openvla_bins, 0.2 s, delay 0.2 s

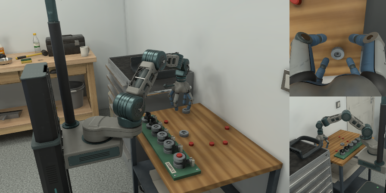R 221 53 1561, 3 92 39, 55 -34 76, 85, tips 0 -52 158, 52 0 157, 0 52 158, -52 0 158. Base. Camera 714, -3 -92 -39

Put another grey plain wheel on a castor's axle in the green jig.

129 138 132 128 128 128 134 128 128 128 128 128 128 128 128 128 128 128 128 128 128 128
